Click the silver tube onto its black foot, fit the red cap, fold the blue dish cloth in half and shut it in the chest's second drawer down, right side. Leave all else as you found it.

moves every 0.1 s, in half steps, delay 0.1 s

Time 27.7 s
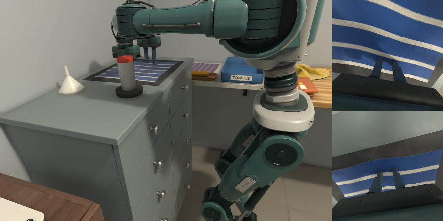C528 R476575529500600500594500465025e550517541 L456574476501600499594499465023e476514405

R496510500500500500490 L494508504502500502490
R498510502500500500491 L494508502500500502491
R498508502500500500492 L494508502500500502493
R498508502500500500495 L494508502500498502495
hold
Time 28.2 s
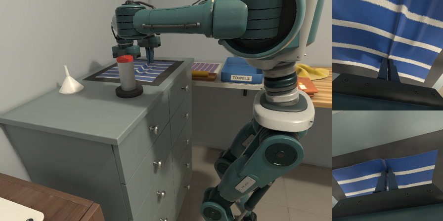C528 R475575529499600500594501465003e550517541 L455574476500600500594500465002e476513405

hold
R500492500 L494490500
R500472502 L494472500
R498448502 L496448500
R496432502 L496434500
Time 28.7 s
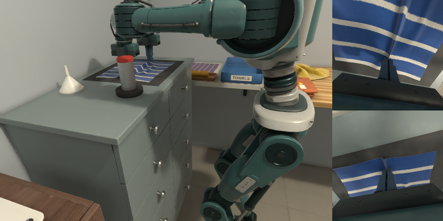C528 R475570530500600500594500465002e550514541 L454569476500600500594500465002e476511405

R488426506502500504500 L488426504502500504500
R478422509504500508500 L482422506504500508500e504454502
R470420513504500512500e492458490 L474416509504500514500e508450504
R464418515506500514500 L468414511506500516500e512450506
R460418517508500516500 L466414513506500518500
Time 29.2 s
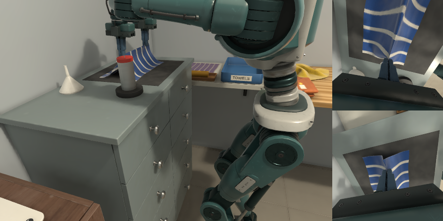C528 R469549532491600503593509465002e547504539 L449547478491600503593510465002e478499406

R460422515508500516500 L468418511506500518500
R478438507506500512500 L488438504504500512500
R502460500 L508464496
R526496493 L528502489500500498500
R540530487498500496500 L542534485498500494500
